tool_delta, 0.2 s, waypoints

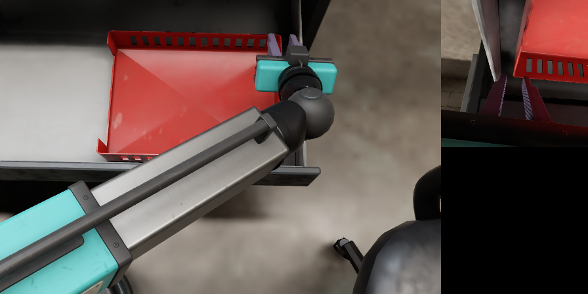R 134 784 441, -2 62 78, -100 -5 1, 30. Camera 869, 2 96 28, 100 -2 0

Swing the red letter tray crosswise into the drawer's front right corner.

R511498508
